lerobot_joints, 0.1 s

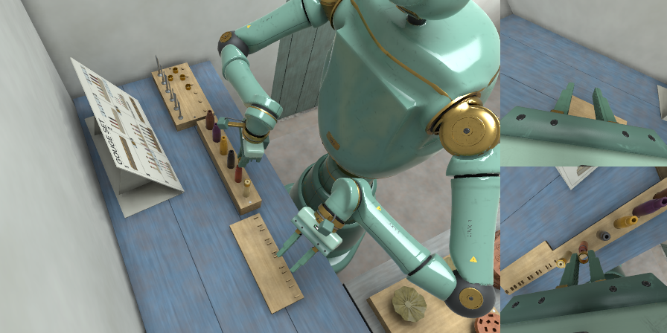R joints 61 23 -75 115 97 -132 -30, 401 -73 920, 19 -7 -98, -35 -94 0, 18. L joints 45 55 -72 138 37 -113 -54, 438 247 964, 78 19 -60, 25 -97 1, 36. Torso joints 361. Base. Camera 687 425 1814, -28 -45 -85, -89 45 6
{"right_j1.pos": 61.2, "right_j2.pos": 23.3, "right_j3.pos": -75.4, "right_j4.pos": 114.7, "right_j5.pos": 97.1, "right_j6.pos": -132.0, "right_j7.pos": -30.0, "right_grip.pos": 17, "left_j1.pos": 44.8, "left_j2.pos": 55.3, "left_j3.pos": -71.8, "left_j4.pos": 138.3, "left_j5.pos": 36.9, "left_j6.pos": -113.5, "left_j7.pos": -54.1, "left_grip.pos": 33, "t1.pos": 360.8, "forward.pos": 0.0, "left.pos": 0.0, "turn_left.pos": 0.0}

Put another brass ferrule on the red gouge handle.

{"right_j1.pos": 61.3, "right_j2.pos": 23.1, "right_j3.pos": -75.4, "right_j4.pos": 114.7, "right_j5.pos": 97.1, "right_j6.pos": -131.9, "right_j7.pos": -29.9, "right_grip.pos": 0, "left_j1.pos": 44.8, "left_j2.pos": 55.4, "left_j3.pos": -71.8, "left_j4.pos": 138.4, "left_j5.pos": 37.0, "left_j6.pos": -113.5, "left_j7.pos": -54.1, "left_grip.pos": 33, "t1.pos": 360.2, "forward.pos": 0.1, "left.pos": 0.1, "turn_left.pos": 0.0}
